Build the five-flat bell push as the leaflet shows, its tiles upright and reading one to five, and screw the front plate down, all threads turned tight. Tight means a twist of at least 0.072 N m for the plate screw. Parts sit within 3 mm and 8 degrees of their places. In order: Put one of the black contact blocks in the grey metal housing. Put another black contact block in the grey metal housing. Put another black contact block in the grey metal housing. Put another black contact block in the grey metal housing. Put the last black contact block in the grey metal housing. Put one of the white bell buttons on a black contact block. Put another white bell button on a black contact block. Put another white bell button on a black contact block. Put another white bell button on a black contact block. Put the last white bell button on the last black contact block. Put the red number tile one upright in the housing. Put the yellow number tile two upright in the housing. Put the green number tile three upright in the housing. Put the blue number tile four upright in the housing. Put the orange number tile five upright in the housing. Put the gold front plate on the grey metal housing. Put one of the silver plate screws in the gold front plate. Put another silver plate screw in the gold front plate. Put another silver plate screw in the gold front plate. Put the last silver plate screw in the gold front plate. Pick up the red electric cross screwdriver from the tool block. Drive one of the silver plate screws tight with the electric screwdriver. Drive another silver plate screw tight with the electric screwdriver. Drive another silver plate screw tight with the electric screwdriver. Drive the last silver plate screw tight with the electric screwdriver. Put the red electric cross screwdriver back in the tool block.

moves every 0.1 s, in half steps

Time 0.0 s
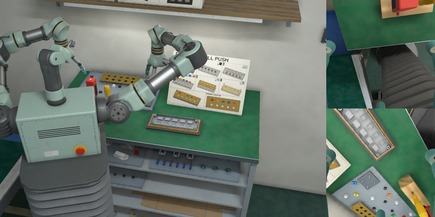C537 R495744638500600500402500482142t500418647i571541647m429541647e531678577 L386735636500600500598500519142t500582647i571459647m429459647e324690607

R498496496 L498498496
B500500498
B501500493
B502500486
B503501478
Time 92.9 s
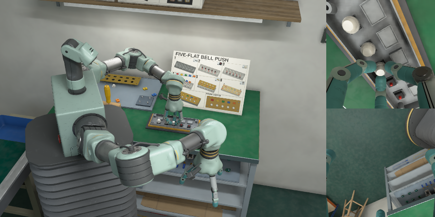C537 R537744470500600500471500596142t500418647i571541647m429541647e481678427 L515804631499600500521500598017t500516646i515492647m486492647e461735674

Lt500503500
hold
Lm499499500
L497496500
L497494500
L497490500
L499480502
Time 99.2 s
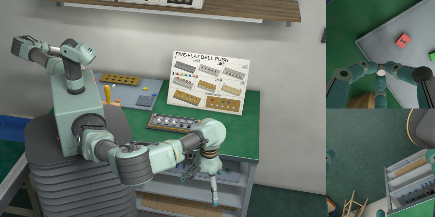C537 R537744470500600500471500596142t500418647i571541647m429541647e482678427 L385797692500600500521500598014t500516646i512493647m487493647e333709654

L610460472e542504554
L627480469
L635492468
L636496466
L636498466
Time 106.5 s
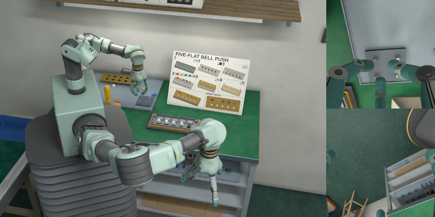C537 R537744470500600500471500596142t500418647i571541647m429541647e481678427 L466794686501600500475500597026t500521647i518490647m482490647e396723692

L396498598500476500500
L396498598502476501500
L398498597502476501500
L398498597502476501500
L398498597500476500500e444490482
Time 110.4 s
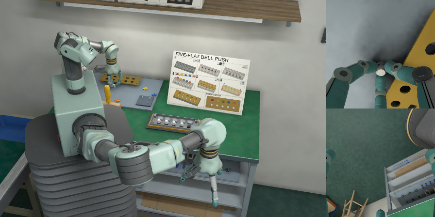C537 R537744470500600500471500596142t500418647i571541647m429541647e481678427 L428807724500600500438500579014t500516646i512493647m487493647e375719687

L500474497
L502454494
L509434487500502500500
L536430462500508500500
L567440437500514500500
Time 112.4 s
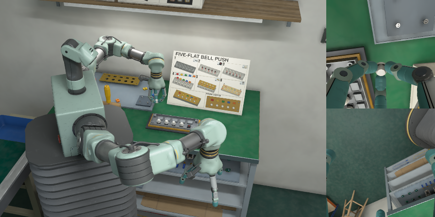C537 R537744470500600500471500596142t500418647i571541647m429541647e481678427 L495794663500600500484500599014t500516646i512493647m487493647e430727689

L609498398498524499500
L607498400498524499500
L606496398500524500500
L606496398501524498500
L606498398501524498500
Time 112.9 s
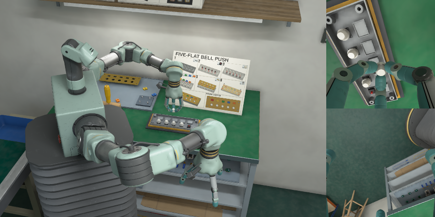C537 R537744470500600500471500596142t500418647i571541647m429541647e481678427 L517794642500600500501500600014t500516646i512493647m487493647e457728677

L600502407501524498500
L588510417501524498500
L563522442500524497500
L538532463498522499500
L516528484498516499500
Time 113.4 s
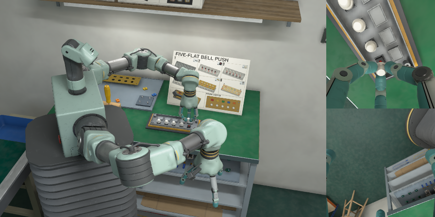C537 R537745469500600500471500596142t500418647i571541647m429541647e481678427 L534797627500600500518500598014t500516646i512493647m487493647e474730663

hold
hold
hold
hold
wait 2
L496498502
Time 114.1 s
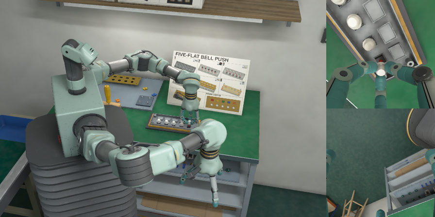C537 R537745470500600500471500596142t500418647i571541647m429541647e481678427 L535799626501600500522500598014t500516646i512493647m487493647e475731662

L493498503
hold
hold
hold
Lm503503498
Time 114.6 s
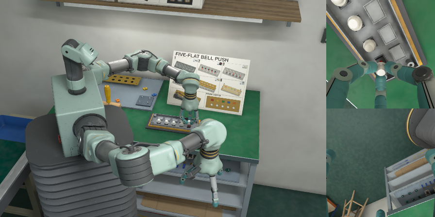C537 R537745470500600500471500596142t500418647i571541647m429541647e481678427 L535799626501600500522500598014t500516646i512493647m487493647e474731662

hold
hold
L499504502502500501500
L499512502
L499518502
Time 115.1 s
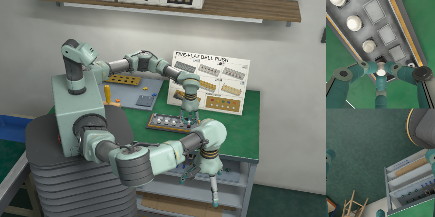C537 R537745470500600500471500596142t500418647i571541647m429541647e481678427 L535800626500600500521500598014t500516646i512493647m487494646e474732662

L499518502
L499516502
L499512502
L497508500
L497506500
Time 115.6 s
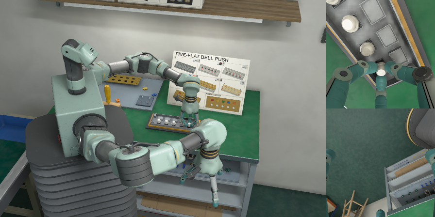C537 R537745470500600500471500596142t500418647i571541647m429541647e481678427 L535804626500600501522499598014t500516646i512493647m487494646e475734661

Li497503498m504501498
Li498502499m503501499
Lt500499500i499501500m501500500
Lt500501500i500499500m499500500
Lt500502500i501499500m498499500
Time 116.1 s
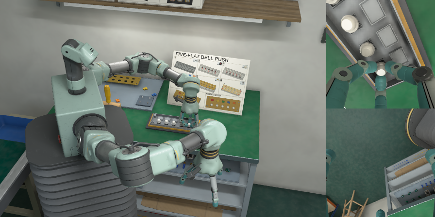C537 R537744470500600500471500596142t500418647i571541647m429541647e481678427 L535804626500600501522499598015t500517647i513493647m486493647e475734661

Lt500504500i503498500m497499500
Lt500503500
Lt500501500i503498500m498499500
Lm499499500
Lm499499500
L497494500
L497490500
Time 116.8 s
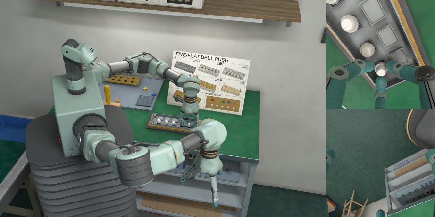C537 R537745470500600500471500596142t500418647i571541647m429541647e481678427 L535804626500600501522499598022t500519647i517490647m483491647e475734661

L497482500
L495472504t500504500i503498500m497497500
L486454510i504498500m496497500
L469444520m497498500
L437450541500508500500
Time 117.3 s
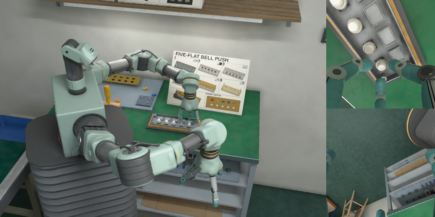C537 R537745470500600500471500596142t500418647i571541647m429541647e481678427 L533798627500600501522499598030t500523647i520489647m480488647e473730663

L406464561500516500500
L384482577500524500500
L374490582500528497500
L371496583500528497500
L372496581500528497500e369482572
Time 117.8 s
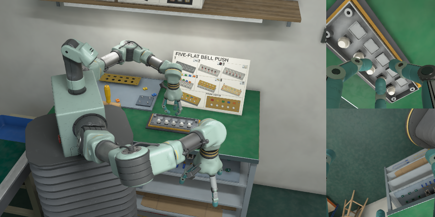C537 R537744470500600500471500596142t500418647i571541647m429541647e481678427 L512794641502600501536499593031t500523647i521488647m480488647e453726680

L372498581501528498500
L374496582501528498500
L372498581501528498500
L370498580501526498500
L369498579501526498500
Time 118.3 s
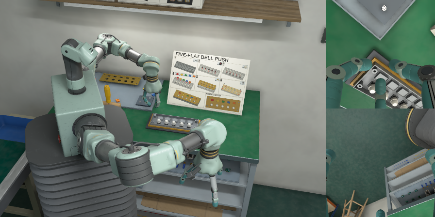C537 R537744470500600500471500596142t500418647i571541647m429541647e481678427 L487793658504600501553497584031t500523647i521488647m480488647e423723691

L370498577501528498500
L369498574503528500500
L367498570503528500500
L366498569503528500500
L364496568501528498500
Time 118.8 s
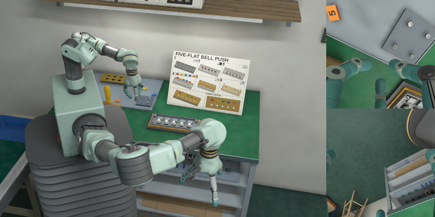C537 R537744470500600500471500596142t500418647i571541647m429541647e481678427 L460793673505600501569495572031t500523647i521488647m480488647e390721691

L363496565502528497500
L363496562502528497500e353486445
L361498561504528498500e364488436
L363498560504528498500e371488429
L361498559504528498500e382484424
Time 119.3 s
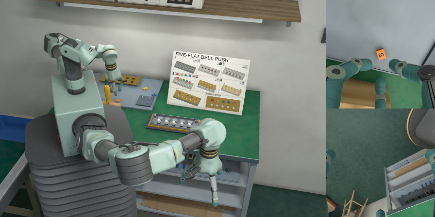C537 R537744470500600500471500596142t500418647i571541647m429541647e481678427 L433793687508600502582493557031t500523647i521488647m480488647e360718679

L361496559503528500500e395476423
L361496559503526500500e407476424
L361496559504528498500e423476426
L359498557504528498500e430478429
L362504557504528498500e447484440
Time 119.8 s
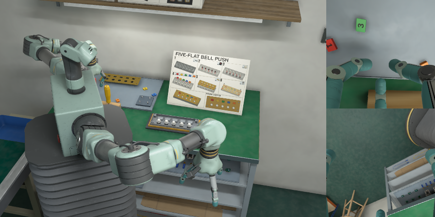C537 R537745470500600500471500596142t500418647i571541647m429541647e481678427 L405793699509600502591491541031t500523647i521488647m480488647e341714664

L375512552504528498500e457490450
L394530543504528498500e475504470
L429544528504528498500
L460548516504526498500
L484534506503518500500
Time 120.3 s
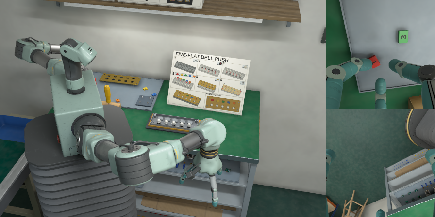C537 R537744470500600500471500596142t500418647i571541647m429541647e482678427 L385799707512599502597488522031t500523647i521488647m480488647e335714657

L494518501503510500500
hold
hold
hold
hold
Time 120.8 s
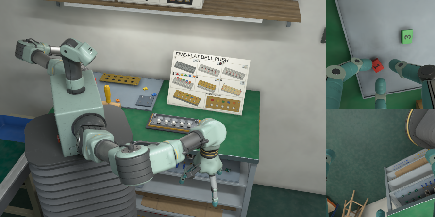C537 R537744470500600500471500596142t500418647i571541647m429541647e482678427 L385802707512599503598488518031t500523647i521488647m480488647e335715658

hold
L501498498
hold
L501498498
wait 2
L500508497
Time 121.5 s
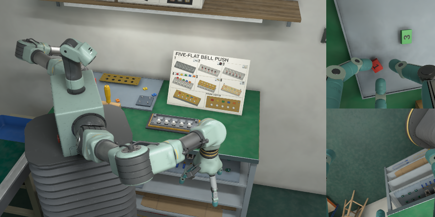C537 R537744470500600500471500596142t500418647i571541647m429541647e482678427 L385802707512599503598488518031t500523647i521488647m480488647e335715658

L501518498
L501522498
L500518500t500496500i495503500m504502500
L498512499t500488500i489506500m511506500
L498506499t500494500i496502499m504502499
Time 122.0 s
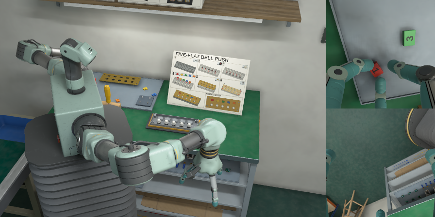C537 R537744470500600500471500596142t500418647i571541647m429541647e482678427 L385806707512599502598488518022t500519647i517490648m483490647e336717659

Lt500496498i494503497m506503497
Lt500499499i494503497m505503497
Lt500498499
Lt500499500i494502498
Lm506501498
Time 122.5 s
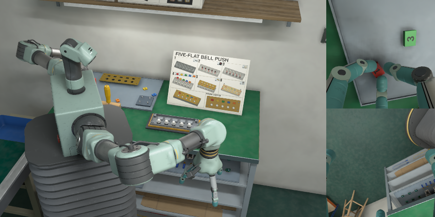C537 R537744470500600500471500596142t500418647i571541647m429541647e482678427 L385806707512599503598488518016t500514645i515493647m484493647e336717659

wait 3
L498496499
L498492499
L498486499
L500476497
L505456496e494484491
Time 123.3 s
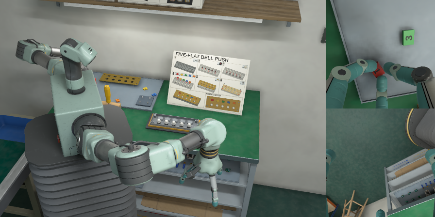C537 R537744470500600500471500596142t500418647i571541647m429541647e482678427 L385804707512599503598488518016t500514645i515493647m484493647e336716658

L516438492
L546436476500490500500
L580446459499480502500
L610468445499470502500e527500534
L623484440499466502500e543516550
